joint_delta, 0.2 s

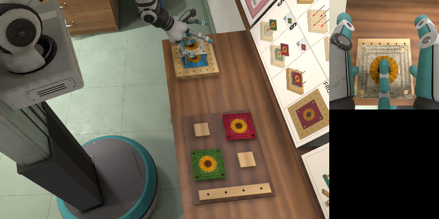R joints -26 59 109 53 -35 131, 622 149 929, 65 -19 -73, -73 -40 -55, 93, tips 0 -94 146, 86 -28 147, 38 51 146, 3 -4 135, -62 -20 146. Torso joints 888. Camera 242 -611 1755, 14 51 -85, 93 -37 -6

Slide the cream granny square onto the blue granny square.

R514512476494516492485t500500500i499500500m487489499r500500500l515509499
